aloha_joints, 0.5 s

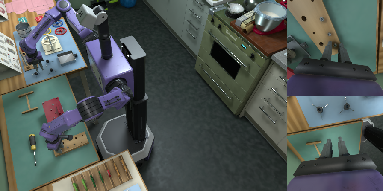R joints 155 62 24 116 -42 -91 -28, 439 -330 141, 0 0 -100, -100 0 0, 23. L joints 139 29 17 110 -37 -51 15, 474 252 40, 0 0 -100, 57 82 0, 24. Torso joints 737. Base. Camera 318 988 1309, -28 -54 -79, -90 44 1
[2.424, 0.502, 0.298, 1.923, -0.649, -0.895, 0.255, 0.25, 2.708, 1.088, 0.415, 2.032, -0.733, -1.580, -0.491, 0.24, 0.737, 0.000, 0.000, 0.000]

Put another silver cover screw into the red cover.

[2.408, 0.496, 0.296, 1.919, -0.659, -0.879, 0.254, 0.25, 2.707, 1.088, 0.415, 2.031, -0.732, -1.580, -0.491, 0.24, 0.737, 0.000, 0.000, 0.000]
